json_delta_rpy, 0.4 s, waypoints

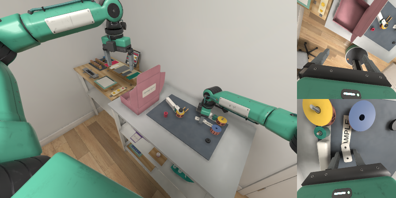R 719 -80 23, 0 0 -100, -100 6 0, 45. L 555 364 381, 0 0 -100, 0 -100 0, 110. Base. Camera 133 35 638, 68 30 -67, 40 -92 0

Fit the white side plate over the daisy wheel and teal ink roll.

{"right": {"position": {"x": 0.0, "y": -0.2, "z": -1.6}, "grip": 0.18}, "left": {"position": {"x": -0.2, "y": -0.1, "z": 0.1}, "rotation": {"roll": 0.1, "pitch": -0.1, "yaw": 0.0}}, "base": {"forward": -0.1, "left": 0.1, "turn_left": 0.0}}
